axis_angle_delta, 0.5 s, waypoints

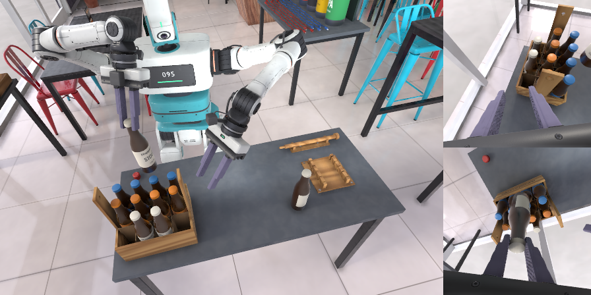R 466 -67 455, 39 -13 -91, 32 95 0, 29. L 583 154 326, 33 -48 -81, -79 -61 4, 48. Base. Camera 1031 239 936, -68 -5 -73, 1 100 -7

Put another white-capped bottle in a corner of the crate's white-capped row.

right position: 16.5 -7.0 3.7; rotation: 0.04 -1.00 -0.02 0.6; gripper: 0.0
left position: -4.4 18.2 -3.1; rotation: 0.47 0.34 0.82 11.3
base: 0.0 0.0 0.0
